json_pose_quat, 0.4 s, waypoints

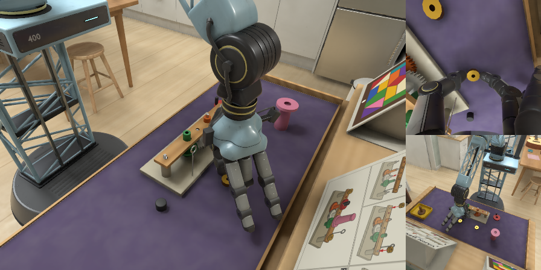R 813 -101 835, 1 0 -100, 82 -57 1, 27, tips 0 -27 176, 30 125 157, 0 24 178, -30 123 159. Camera 934 -464 1277, -35 67 -65, 87 49 4
{"arm": {"position": [0.813, -0.101, 0.835], "rotation": [0.002, 0.885, 0.465, 0.005], "gripper": 0.027, "thumb": [0.000, -0.027, 0.176], "index": [0.030, 0.125, 0.157], "middle": [0.000, 0.024, 0.178], "ring": [-0.030, 0.123, 0.159]}}

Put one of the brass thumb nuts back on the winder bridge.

{"arm": {"rotation": [0.002, 0.885, 0.465, 0.002], "gripper": 0.009, "thumb": [0.000, -0.017, 0.172], "index": [0.030, 0.118, 0.163], "middle": [0.000, 0.008, 0.172], "ring": [-0.030, 0.118, 0.163]}}
